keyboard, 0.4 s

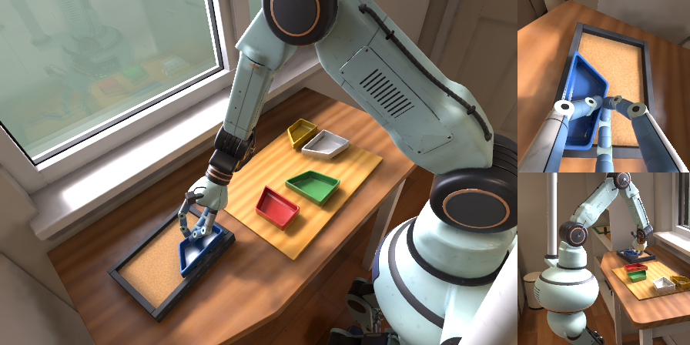R -213 631 424, -49 72 -48, -58 14 80, 0, tips 0 -10 145, 5 3 145, -5 5 145. Base. Camera 1505, -6 71 70, 100 8 0

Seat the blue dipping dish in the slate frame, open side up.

> a1 f6 z19 thumb 0 -12 11 index 14 8 18 middle -13 8 18
